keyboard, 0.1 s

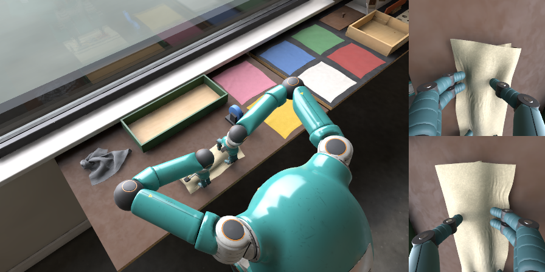R 70 1086 713, -19 95 24, 59 30 -75, 49, tips 0 -34 145, 12 32 147, -12 32 146. L -49 1090 596, -14 97 21, -59 -25 77, 43, tips 0 31 146, 12 -29 147, -12 -29 147. Base. Camera 1119, -2 80 60, 100 2 0

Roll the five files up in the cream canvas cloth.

R> f1 i1 j1 x6 L> f1 i1 x12 thumb 0 -4 -1 index 0 3 0 middle 0 3 0
